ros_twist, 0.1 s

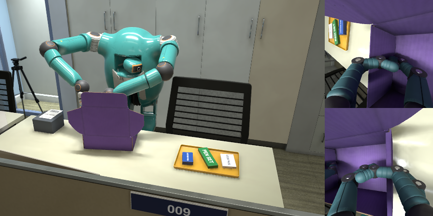R 550 -83 58, 32 27 -91, 10 -96 -25, 2, tips 0 -12 142, 12 -24 96, -12 39 145. L 534 127 55, 27 57 -78, 9 -82 -57, 7, tips 0 31 142, 12 21 101, -12 -8 142. Base. Camera 1747 442 762, -90 -13 -41, -15 99 2

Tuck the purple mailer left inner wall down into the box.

right_twist: {linear: {x: 0.000, y: 0.000, z: 0.000}, angular: {x: 0.00, y: 0.00, z: 0.00}}
right_gripper: {position: 0.003}
right_thumb: {thumb_x: 0.000, thumb_y: 0.000, thumb_z: 0.000}
right_index: {index_x: 0.000, index_y: 0.000, index_z: 0.000}
right_middle: {middle_x: 0.000, middle_y: 0.000, middle_z: 0.000}
left_twist: {linear: {x: -0.001, y: 0.007, z: -0.003}, angular: {x: 0.60, y: 0.01, z: 0.01}}
left_gripper: {position: 0.000}
left_thumb: {thumb_x: 0.000, thumb_y: 0.000, thumb_z: 0.000}
left_index: {index_x: 0.000, index_y: 0.000, index_z: 0.000}
left_middle: {middle_x: 0.000, middle_y: 0.000, middle_z: 0.000}
cmd_vel: {linear: {x: 0.000, y: 0.000}, angular: {z: 0.00}}
